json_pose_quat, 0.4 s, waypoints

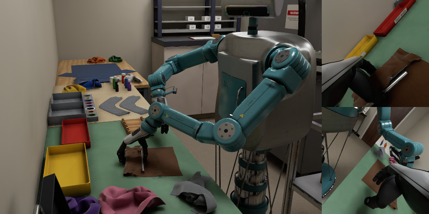R 372 -144 73, 1 4 -100, 15 99 4, 50, tips 15 14 124, 21 79 125, 4 79 125. L 536 -1 16, -2 0 -100, -98 19 2, 66, tips 15 -6 125, 22 -87 126, 4 -87 126. Base. Camera 749 1102 589, -27 -91 -31, -96 28 0
{"right": {"position": [0.372, -0.144, 0.073], "rotation": [0.001, 0.075, 0.997, 0.018], "gripper": 0.050, "thumb": [0.015, 0.014, 0.124], "index": [0.021, 0.079, 0.125], "middle": [0.004, 0.079, 0.125]}, "left": {"position": [0.536, -0.001, 0.016], "rotation": [0.008, 0.636, -0.772, -0.006], "gripper": 0.066, "thumb": [0.015, -0.006, 0.125], "index": [0.022, -0.087, 0.126], "middle": [0.004, -0.087, 0.126]}, "base": [0.000, 0.000, 0.000]}

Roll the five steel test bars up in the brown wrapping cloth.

{"right": {"position": [0.372, -0.144, 0.072], "rotation": [0.003, 0.081, 0.997, 0.016]}, "left": {"position": [0.535, -0.001, 0.018], "rotation": [-0.012, 0.636, -0.771, 0.015], "gripper": 0.049, "thumb": [0.016, -0.022, 0.124], "index": [0.021, -0.077, 0.126], "middle": [0.004, -0.083, 0.124]}}
